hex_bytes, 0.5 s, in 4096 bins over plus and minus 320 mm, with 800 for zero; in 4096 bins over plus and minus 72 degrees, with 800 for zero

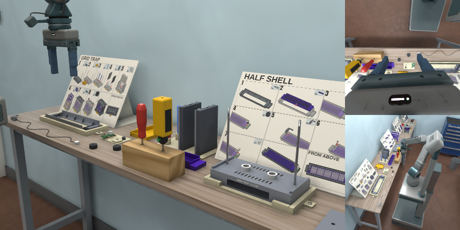R -325 152 1075, 0 100 0, -80 0 60, 80. Base. Camera 442, 0 26 97, 100 1 0

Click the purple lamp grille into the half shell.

5F95D68D27FE7FC420AC2800800800
